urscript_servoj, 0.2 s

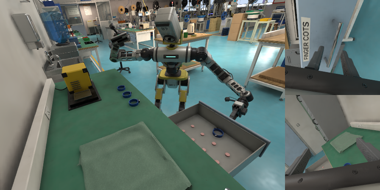R joints 39 84 11 129 85 -52 -137, 412 -272 529, 91 41 -7, 38 -89 -26, 110. L joints -19 44 24 94 -79 54 -161, 429 417 49, 74 -49 -46, -34 33 -88, 42. Torso joints 197. Camera 1163 120 663, -80 -30 -52, -30 95 -8
servoj([0.6836, 1.4576, 0.1945, 2.2576, 1.4827, -0.9092, -2.3852]) # right
rq_move(0) # right
servoj([-0.3314, 0.7611, 0.4200, 1.6402, -1.3784, 0.9401, -2.8154]) # left
rq_move(158) # left
set_torso([0.197])

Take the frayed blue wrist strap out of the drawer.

servoj([-0.4288, 0.7692, 0.5174, 1.7592, -1.3935, 0.8876, -2.6335]) # left
